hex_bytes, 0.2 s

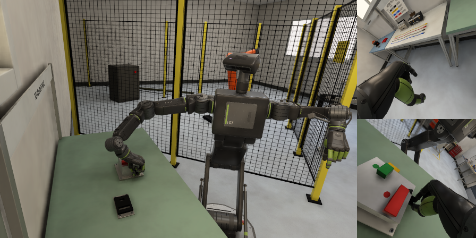R -182 644 944, 1 100 0, 90 -1 44, 0, tips 14 38 124, 16 56 126, 7 43 74, -10 40 66, -21 39 59. L 667 447 809, 0 100 1, 40 -1 92, 36, tips 15 -12 124, 15 -82 126, 7 -43 74, -10 -40 66, -22 -39 60. Base. Camera 680, 2 33 94, 100 -5 0

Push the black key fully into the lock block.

7A08017F4800800800FFD80D8007FF80080080080080080080080080080080080080A8037FB8008008009FF8008008008008008008008008008008008008008008007FF8007FA
